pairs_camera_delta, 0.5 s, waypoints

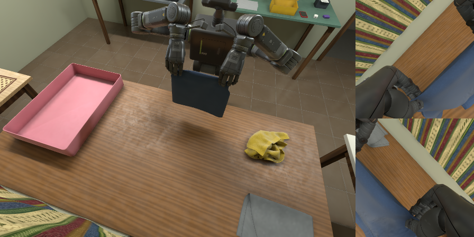R 6 -209 766, -2 51 86, -9 86 -51, 2, tips 17 34 125, 22 52 126, 3 51 126, -13 48 122, -27 49 109. L 195 -159 734, 1 51 86, 48 -75 44, 4, tips 17 -36 125, 22 -55 127, 6 -54 128, -12 -47 122, -28 -49 109. Base. Camera 870, 2 -57 -82

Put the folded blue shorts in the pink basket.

R: position x=+1 y=+0 z=+0 grip=-2 thumb thumb_x=+5 thumb_y=+46 thumb_z=-26 index index_x=-4 index_y=-28 index_z=-15 middle middle_x=+3 middle_y=-15 middle_z=-8 ring ring_x=+0 ring_y=-1 ring_z=+0 little little_x=-1 little_y=+1 little_z=+0 | L: position x=+1 y=+0 z=-1 rotation rx=-0.2 ry=+0.1 rz=-0.1 grip=-4 thumb thumb_x=+5 thumb_y=-45 thumb_z=-27 index index_x=-4 index_y=+29 index_z=-15 middle middle_x=+0 middle_y=+18 middle_z=-10 ring ring_x=+0 ring_y=+0 ring_z=+0 little little_x=+0 little_y=+0 little_z=+0 | base forward=-1 left=-93 turn_left=-0.1
